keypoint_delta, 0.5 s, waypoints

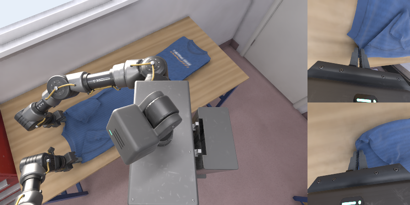R -566 997 336, 4 96 27, 85 -17 50, 6. L -431 999 104, 29 94 18, 80 -34 50, 6. Base. Camera 1021, -2 91 41, 100 2 0

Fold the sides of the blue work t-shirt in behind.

R499498499483503490517496510 L498498498520490512485506490 B500500500
